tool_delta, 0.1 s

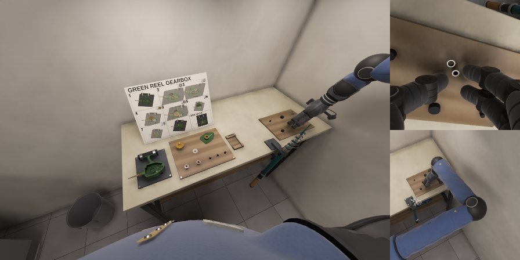R 576 551 527, -22 97 13, -81 -11 -58, 16, tips 0 -20 176, 15 19 178, -15 19 178. Base. Camera 591, 0 76 66, 100 1 0

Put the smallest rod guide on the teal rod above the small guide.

R502499505500500500501t500500500i500500500m500500500 B500500500
